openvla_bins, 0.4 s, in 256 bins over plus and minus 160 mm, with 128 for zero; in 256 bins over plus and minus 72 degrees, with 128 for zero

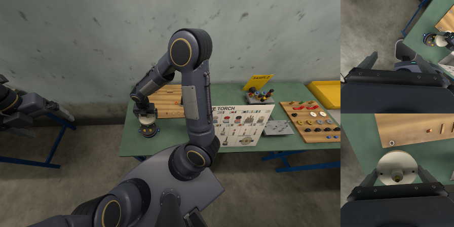R -146 20 722, -1 51 86, 100 1 0, 108. L -408 42 389, 0 52 86, 85 -45 27, 110. Base. Head -32 59. Camera 765, 0 -52 -86

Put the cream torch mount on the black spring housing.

125 156 126 128 127 125 227 128 128 128 128 128 128 255 128 128 128 128 128
